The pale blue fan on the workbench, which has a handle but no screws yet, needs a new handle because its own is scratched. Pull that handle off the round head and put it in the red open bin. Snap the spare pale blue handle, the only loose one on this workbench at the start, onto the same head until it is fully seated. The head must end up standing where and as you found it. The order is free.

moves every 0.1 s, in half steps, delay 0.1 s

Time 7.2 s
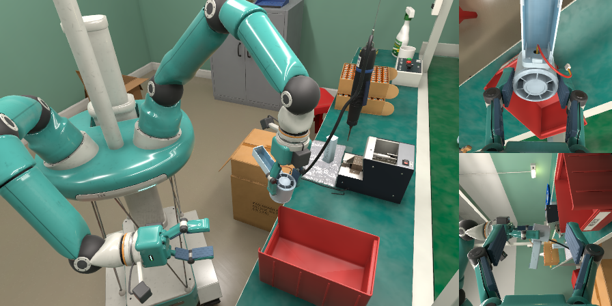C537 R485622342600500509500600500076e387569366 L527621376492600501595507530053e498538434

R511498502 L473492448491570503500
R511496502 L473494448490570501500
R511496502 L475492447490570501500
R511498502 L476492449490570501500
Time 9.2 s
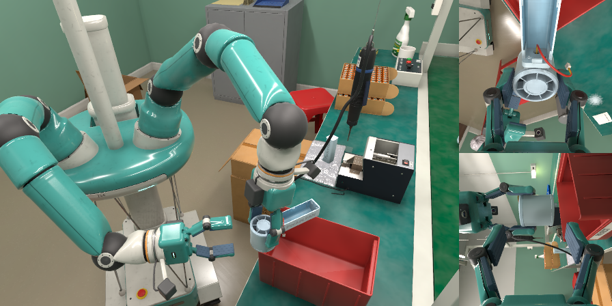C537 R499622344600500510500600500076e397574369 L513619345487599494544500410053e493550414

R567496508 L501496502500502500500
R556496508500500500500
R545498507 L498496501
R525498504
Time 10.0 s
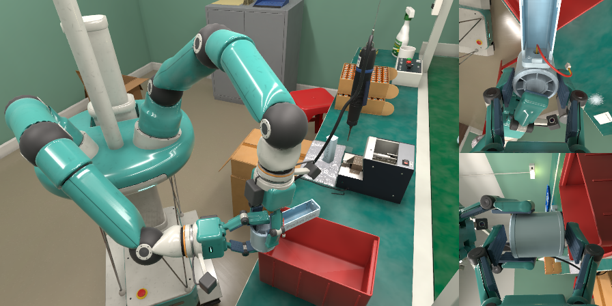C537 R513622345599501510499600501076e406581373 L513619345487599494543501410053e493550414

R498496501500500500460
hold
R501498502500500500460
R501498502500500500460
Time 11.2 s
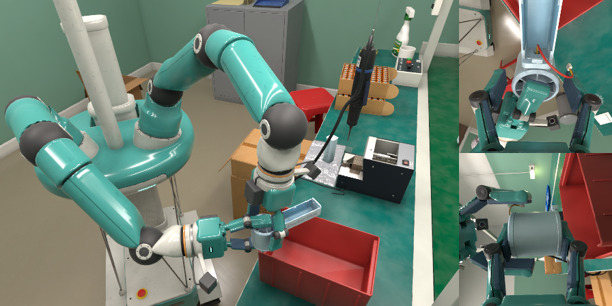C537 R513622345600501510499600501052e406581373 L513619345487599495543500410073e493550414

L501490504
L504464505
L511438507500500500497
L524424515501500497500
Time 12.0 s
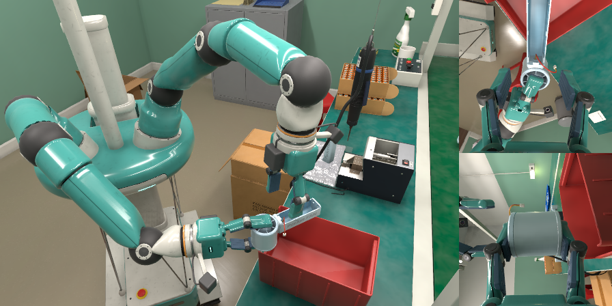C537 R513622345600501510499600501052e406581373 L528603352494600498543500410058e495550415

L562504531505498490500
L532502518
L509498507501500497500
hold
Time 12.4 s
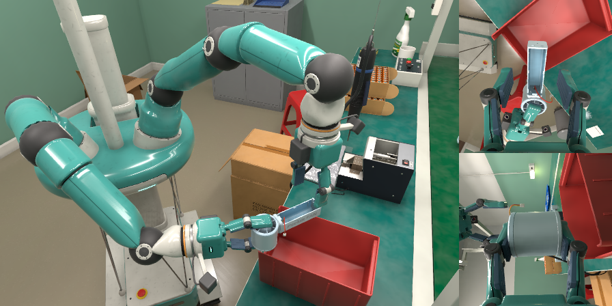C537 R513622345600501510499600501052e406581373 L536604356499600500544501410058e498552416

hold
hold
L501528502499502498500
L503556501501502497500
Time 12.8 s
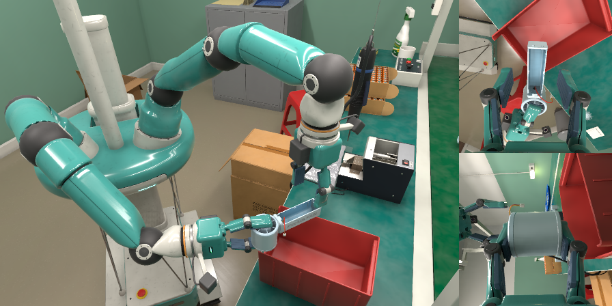C537 R513622345600501510499600501052e406581373 L536607356500600500543500410058e498552417

L503566501
L500558500
L499532503
L499508503
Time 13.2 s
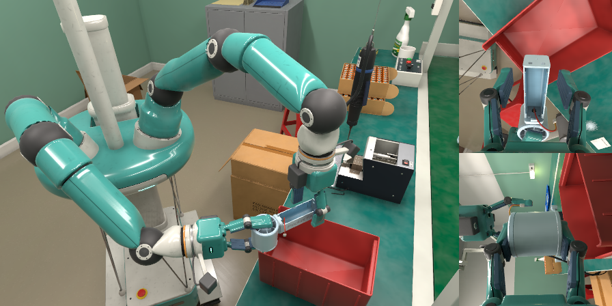C537 R513622345600501510499600501052e406581373 L536619356500600501543501410058e499553417

hold
L501496502500500500460
L501496502500500500460
L498496501498500501460
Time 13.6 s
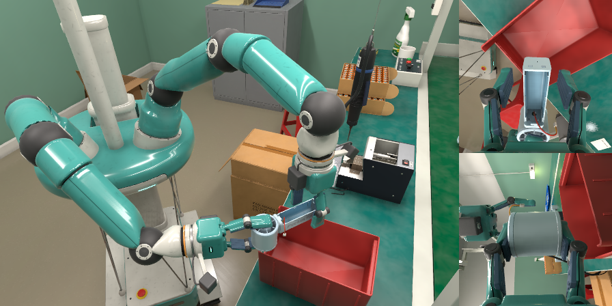C537 R513622345600501510499600501052e406581373 L537619356500600501543501410054e499553417

L498496501
L501496502500500500460
L501498502500500500464
hold
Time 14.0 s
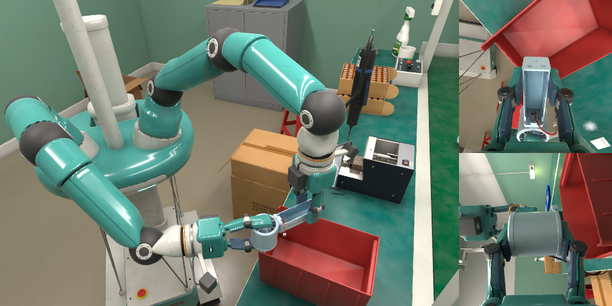C537 R513622345599501510499600501052e406581373 L537619356500600501543501410029e499553417

hold
R498496501
R496496499 L501496504
R490496497 L506496504
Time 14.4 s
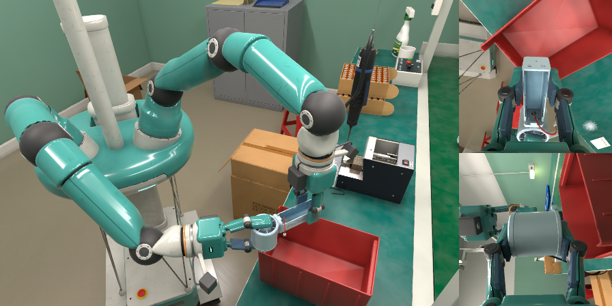C537 R513622345599501510499600501052e406581373 L536619356500600500543501410029e499553417

R485498493 L513496506
R481498494 L513498508
R478498493 L519498510
R476496492 L519496512
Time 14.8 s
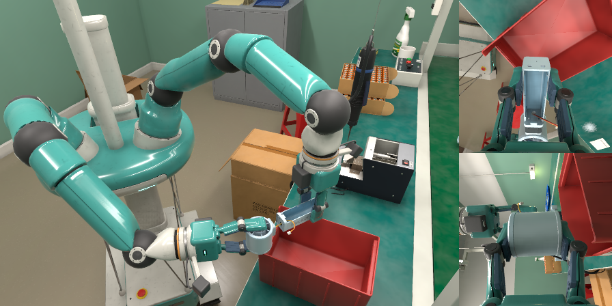C537 R509622343600501510499600501052e403579372 L540619358500600501543501410029e501554418

R478496491 L516496509
R483496493 L513496506
R490498497 L508498506
hold
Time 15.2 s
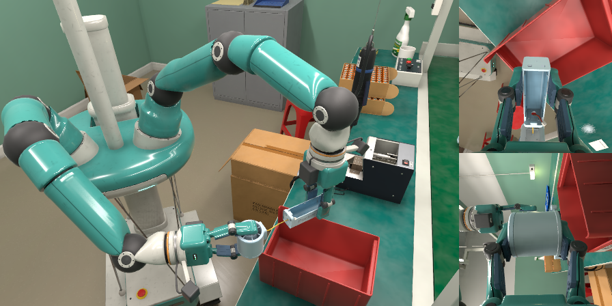C537 R505622341600501510499600501052e401578370 L543619359500600501543501410029e502555418

hold
hold
hold
hold
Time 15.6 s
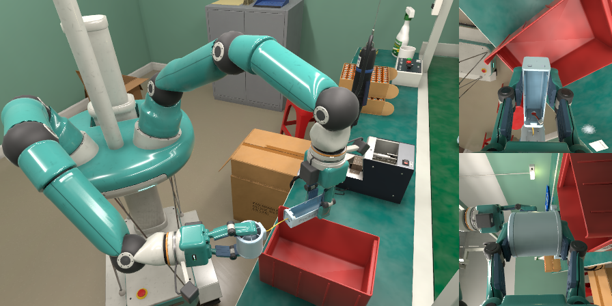C537 R505622341600501510499600501052e401578370 L543619359500600500543501410029e502555418

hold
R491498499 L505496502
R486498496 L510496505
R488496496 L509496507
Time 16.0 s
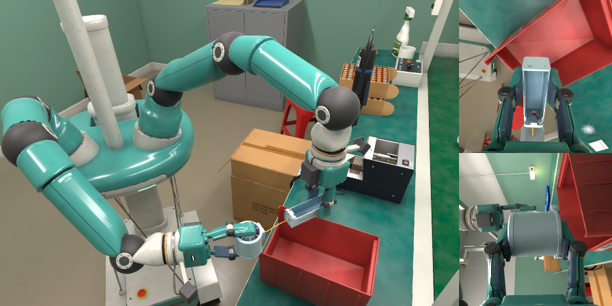C537 R504622341600501510499600501052e400578370 L544619359500600501543501410029e502556418

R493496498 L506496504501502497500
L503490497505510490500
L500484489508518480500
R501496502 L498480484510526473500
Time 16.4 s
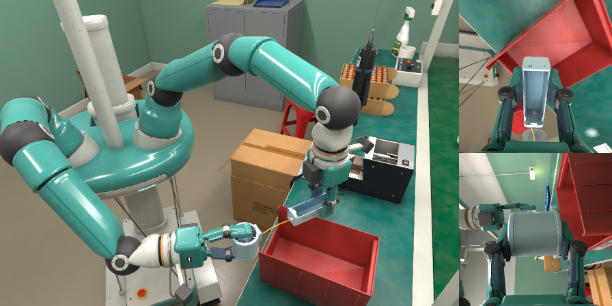C537 R503622340600501510499600501052e399578369 L545618359507600504536501407029e501556416

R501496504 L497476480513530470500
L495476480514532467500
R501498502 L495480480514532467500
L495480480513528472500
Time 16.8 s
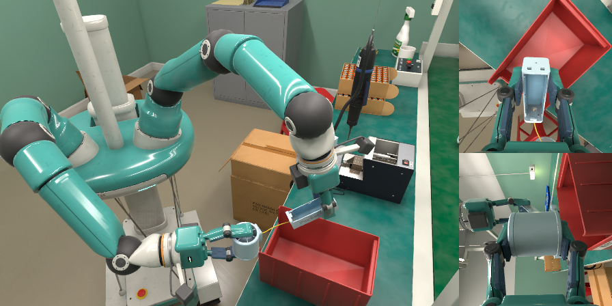C537 R503622340600501510499600501052e400578369 L544614354532594509514505401030e494552413

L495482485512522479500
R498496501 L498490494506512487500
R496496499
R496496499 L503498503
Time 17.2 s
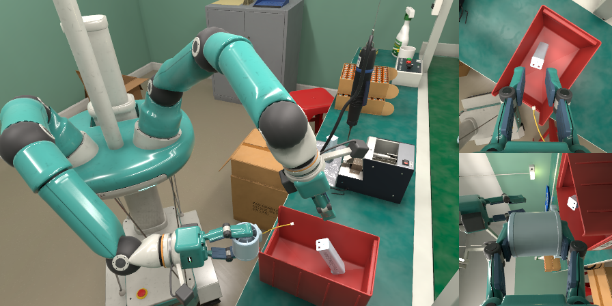C537 R503622340600501510499600501052e399578369 L544612352543590510504509401010e492551412

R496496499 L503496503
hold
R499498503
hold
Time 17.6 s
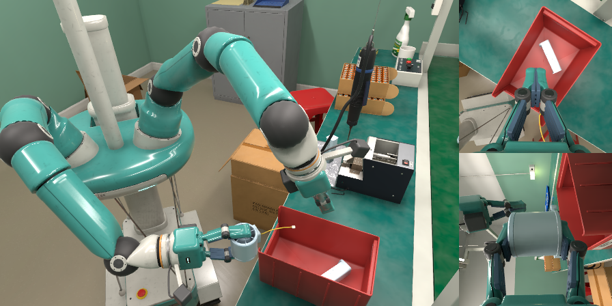C537 R502622340600501510499600501052e399578369 L544612352542590510504509401000e492551412

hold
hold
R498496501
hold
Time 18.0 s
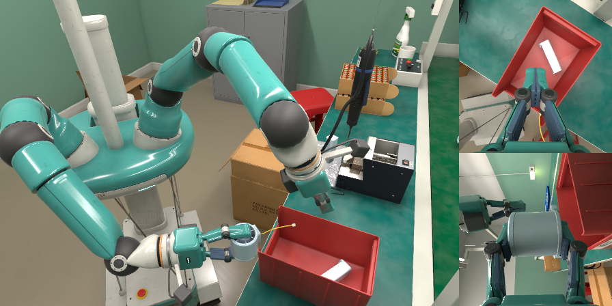C537 R502622340600501510499600501052e399578369 L544612352542590510504509401000e492551412

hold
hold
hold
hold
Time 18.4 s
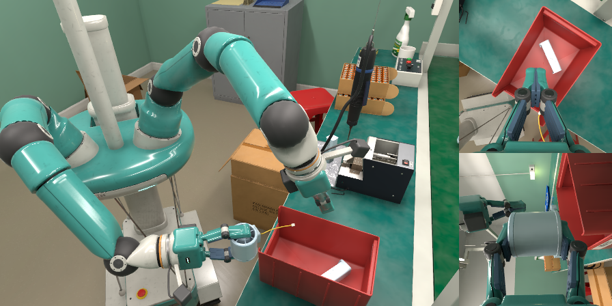C537 R502622340600501510499600501052e399578369 L544612352542590510504509401000e492551412

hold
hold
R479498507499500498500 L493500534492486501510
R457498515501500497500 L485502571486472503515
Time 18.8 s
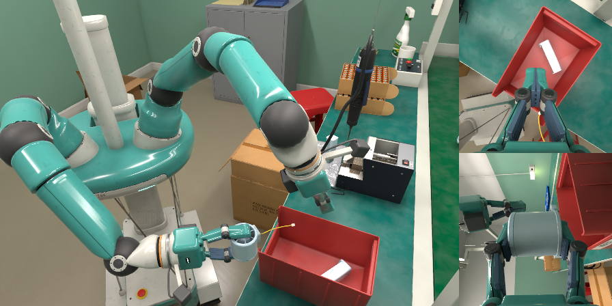C537 R501623340600501510499600501052e398577369 L544612354542590510509507401000e492548415

R438496522502498495500 L479502601480460505500
R428498525502498495500 L473504616477454506520
R426502524502498495500 L473508620477450508500
R426500524502498493500 L471508621479448507509
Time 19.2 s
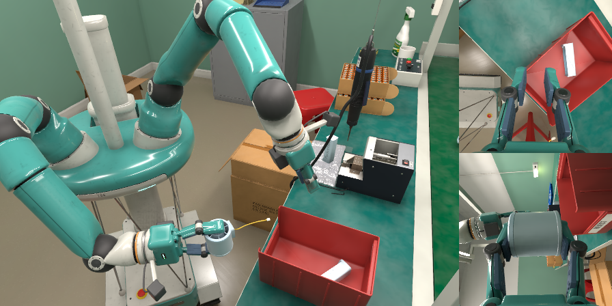C537 R486623345599497510503600503052e389570366 L539614378535593508540492409023e493533436

R423500523502498493500 L473508620482448509500
R423500523502496495500 L475508621482448509513
R424500525502496495500 L482510623482446509500
R425500527502498493500 L490516622484446510509
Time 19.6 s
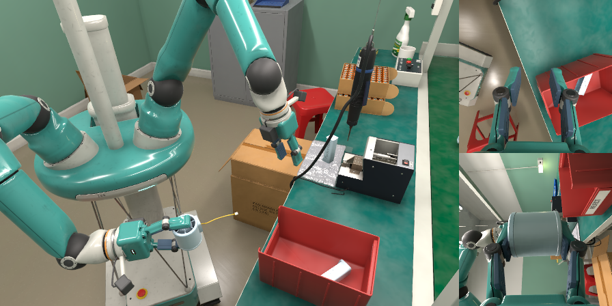C537 R469624350599493511507600505052e378567363 L533616404528596506573483434042e489524456

R426500524502498493500 L510522617484444510500
R426502524502496495500 L527530611484442510504
R425502522502496495500 L544536605486444509500
R426502524502498493500 L556538599490446508503
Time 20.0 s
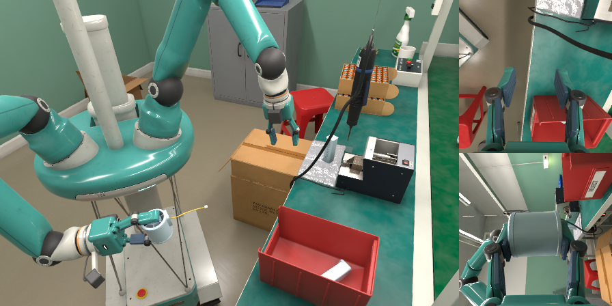C537 R453624355599488512511599507052e367566360 L538623429518598504595483473051e487522467

R435500521502498493500 L565538594491446510500
R450500515 L574536588491444510500
R474500509 L587534577493444509500
R491498503 L597530563493444509500
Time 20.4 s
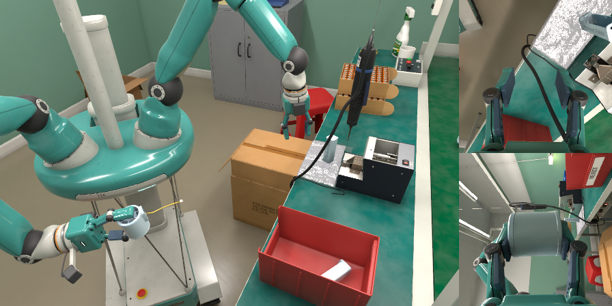C537 R442625358598485513514599508052e359567359 L554632449510600502598490516054e497528469

L608524547495444510500
L613518532497446510503
L601512521496454508503
L579510514498464505503
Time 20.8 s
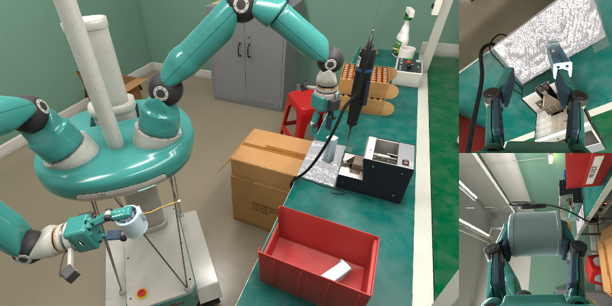C537 R442625358598485513514599508052e358566359 L577636457501600500584499554054e513544468

L545504507499480503503
hold
hold
hold
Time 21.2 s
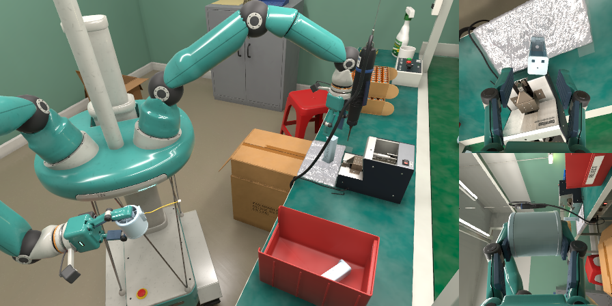C537 R442625358598485513514599508052e358567359 L583637458500600500579500561057e518550468

hold
hold
hold
L503536503
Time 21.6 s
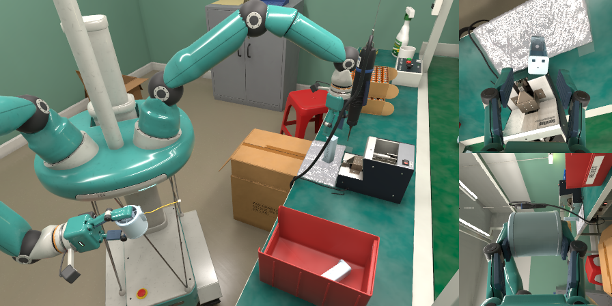C537 R442625358598485513514599508052e358567359 L583638458500600500579500561057e517550468

L506574504500502500500
L504586505
L501568502500500500460
L498536501502500499460
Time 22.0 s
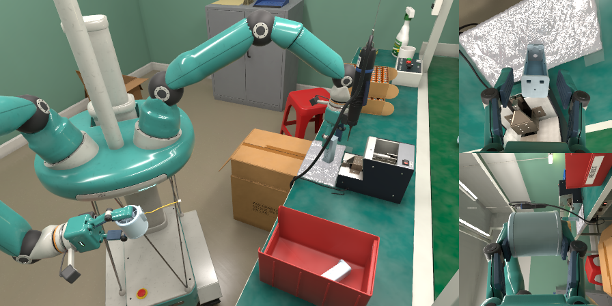C537 R442625358598485513514599508052e358567359 L583654458499600500580500560057e522558468

L500510500501500497460
L500498500
L500496500500500500460
L501496502498500501464
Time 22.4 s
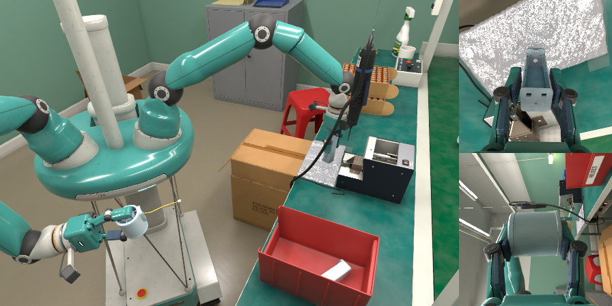C537 R442625358598485513514599508052e358567359 L583655458500600500580500560029e523559467

hold
L499498503500500500500
L498494501
L494472502
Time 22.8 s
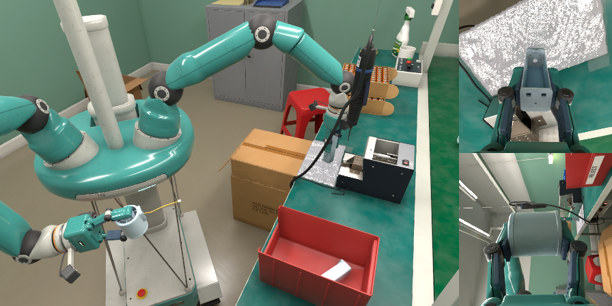C537 R442625358598485513514599508052e358567359 L583655458500600500580500560029e523558467

L484448502499498503500
L453440487494486513500
L425446467490474525500
L407458454489466536500
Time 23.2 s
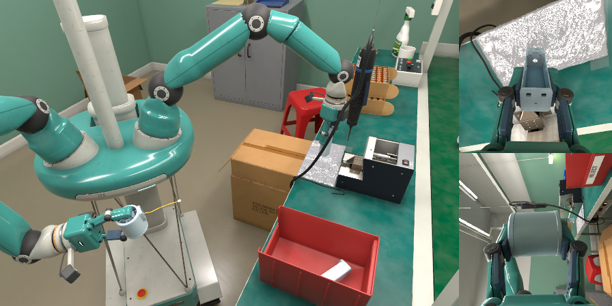C537 R442625358598485513514599508052e358567359 L574644455492600495573509568029e517549468

L398466445489460542500
L395470442490460544500
L395470442493460545500
L395470442496460548500
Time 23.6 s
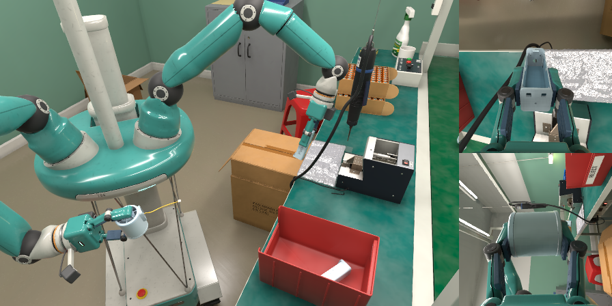C537 R442625358598485513514599508052e358567359 L552637443465592483543532584029e513544467

L396470439497462550500
L399470436500466549500
L402472433503466550500
L407474425506468553500
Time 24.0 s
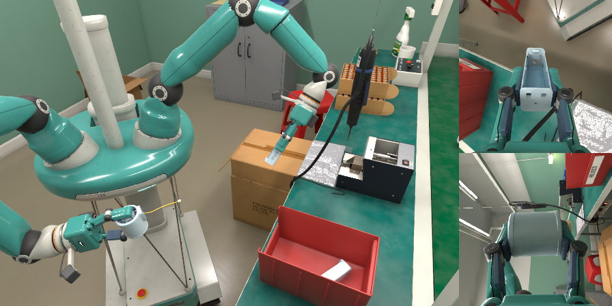C537 R442625358598485513514599508052e358567359 L527630427439573468501540591029e511542465

L415476416507470555500
L421478409509474556500
L426480405511476555500
L428480405513478555500
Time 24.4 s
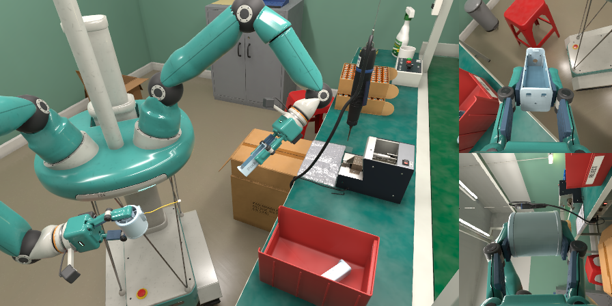C537 R442625358598485513514599508052e358567359 L513627409423550461473529592029e514546457

L428480405514480557500
L427482407516484556500
L426484412514488552500
L428494430509492533500
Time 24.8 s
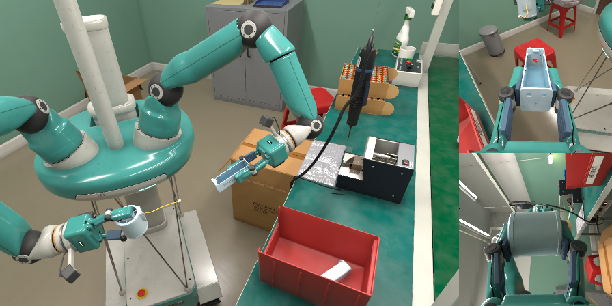C537 R442625358598485513514599508052e358567359 L495623387413519455455502589029e517553446

L435502455505496513500
L460502478
hold
hold
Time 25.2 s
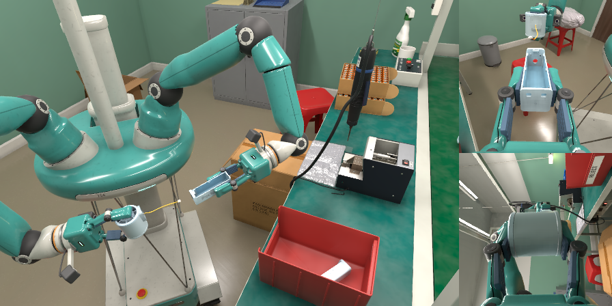C537 R442625358598485513514599508052e358567359 L488624382413517454454500589029e515554441

hold
hold
L495488491504508494500
L493476481509518488500
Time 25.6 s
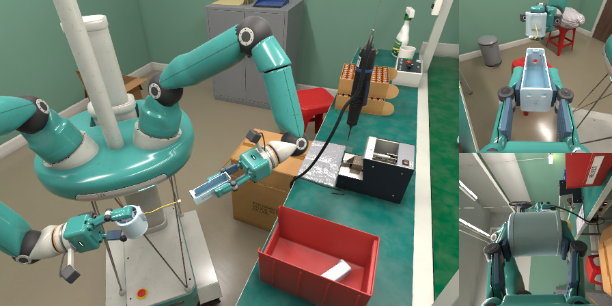C537 R442625358598485513514599508052e358567359 L488623381412519457456499590029e515553441

L490466472511524483500
L489460468514526480500
L489458468516528479500
L489460468516528479500
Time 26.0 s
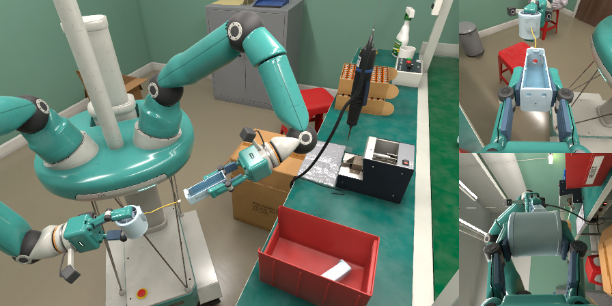C537 R442625358598485513514599508052e358567359 L486614374409538481476493597029e508549434

L487466471513526483500
L487476475512522485500
L487492488
L489504498502504499500
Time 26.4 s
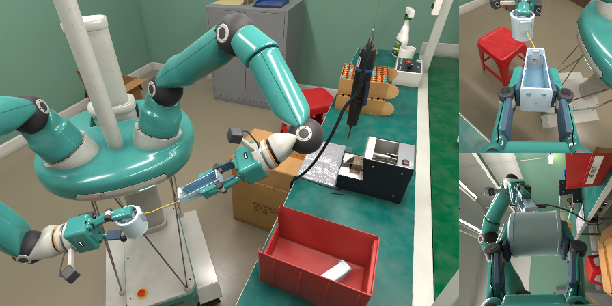C537 R442625358598485513514599508052e358567359 L484611369412546495488488598029e504548427

hold
hold
hold
hold
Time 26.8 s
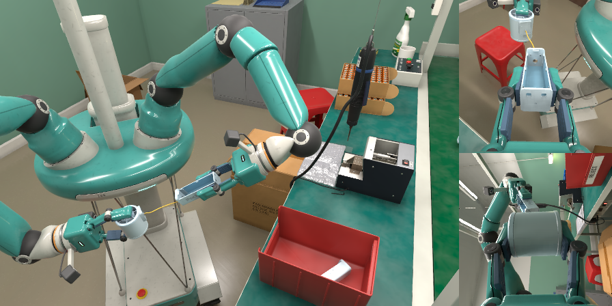C537 R442625358598485513514599508052e358567359 L483611369411546496489487599029e504549427

hold
L500498500
L499500498
L497502499
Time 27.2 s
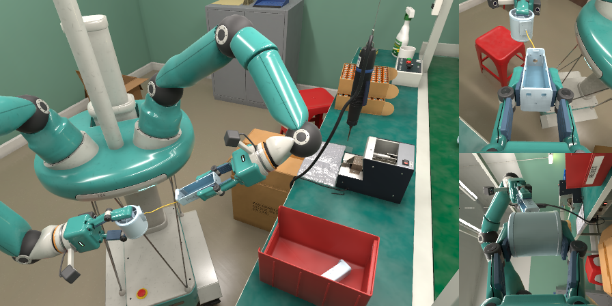C537 R442625358598485513514599508052e358567359 L483612369411546496489487599029e504549426

L496502501
L494502502
L494504502
L492506501
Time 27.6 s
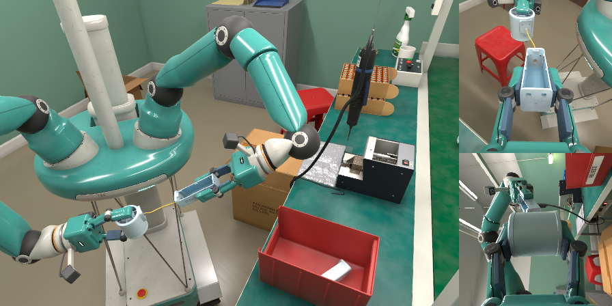C537 R442625358598485513514599508052e358567359 L482613369411546496489487599029e504549426

L490506501
L487504500
L487504500
hold
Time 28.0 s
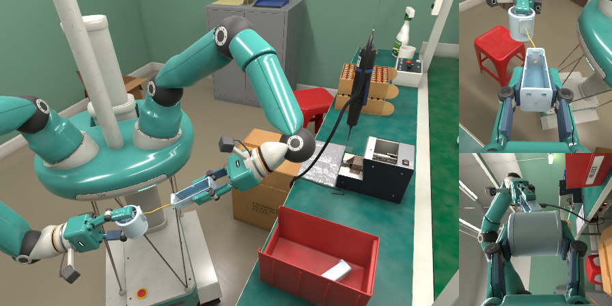C537 R442625358598485513514599508052e358567359 L479615369411546496489487599029e503549426

hold
hold
hold
hold
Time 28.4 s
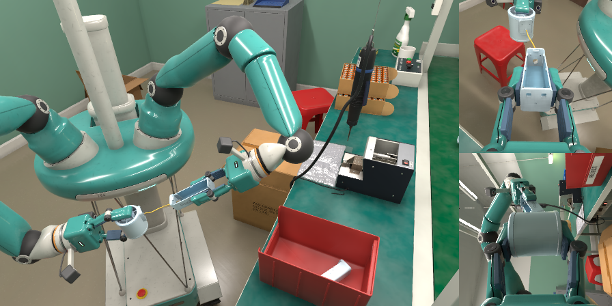C537 R442625358598485513514599508052e358567359 L479615369411546496489487599029e503549425

hold
hold
hold
L492502507496490506500
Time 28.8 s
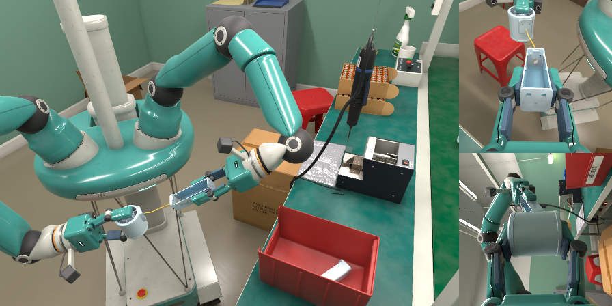C537 R442625358598485513514599508052e358567359 L479615369411545495488488599029e503549426

L486506514489482512500
L481508519485474518500
L478512521482470521500
L474514518481466524500
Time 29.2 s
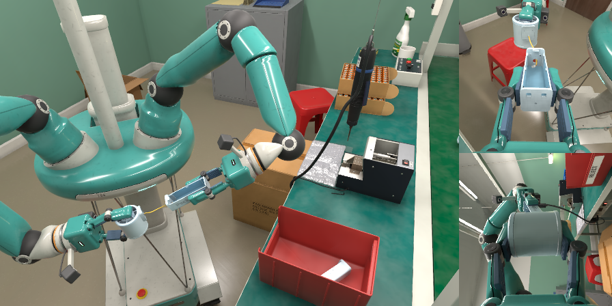C537 R442625358598485513514599508052e358567359 L475618372409533475472495596029e506547432

L474512511481466524500
L473506503486476515500
L475500496494488508500
L483498495
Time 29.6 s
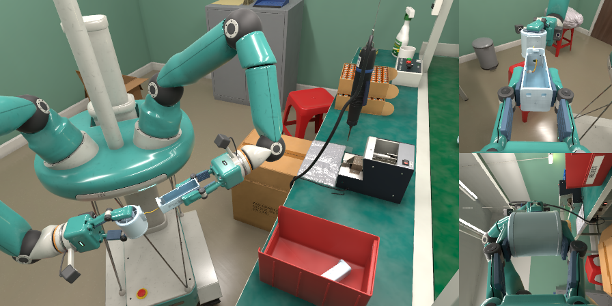C537 R442625358598485513514599508052e358567359 L470620373412518456455500589029e508548435

hold
hold
hold
hold
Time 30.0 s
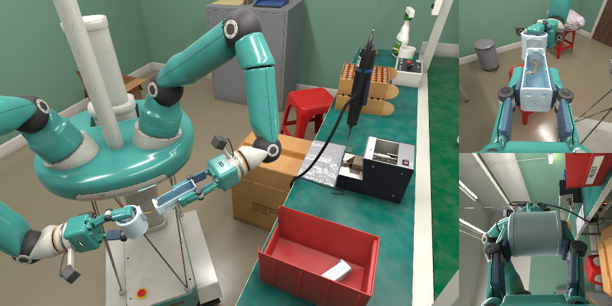C537 R442625358598485513514599508052e358567359 L469620372412518456455500589029e508548435

hold
L492492494498500501500
L483488489
L484482484
